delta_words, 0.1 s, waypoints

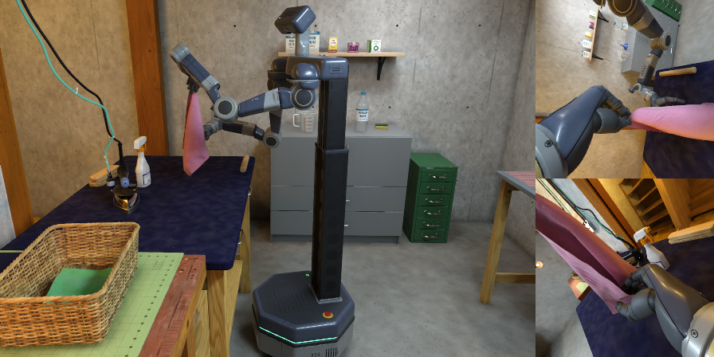R -310 453 1952, 30 23 -92, -95 0 -31, 16, tips 15 31 124, 21 62 125, 4 63 125, -13 61 122, -28 64 109. L -337 224 1905, -35 83 43, -65 12 -75, 0, tips 13 -42 125, 21 -52 126, 3 -51 126, -13 -47 122, -28 -49 110. Base. Camera 1511, 0 32 95, 100 0 0

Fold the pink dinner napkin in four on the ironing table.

R left 1 down 1 away 1 close 9t500502500i500493500m500494500r500494500l500493500 L left 1t503482494i499512496m501505498r500500500l500500500 B500500500
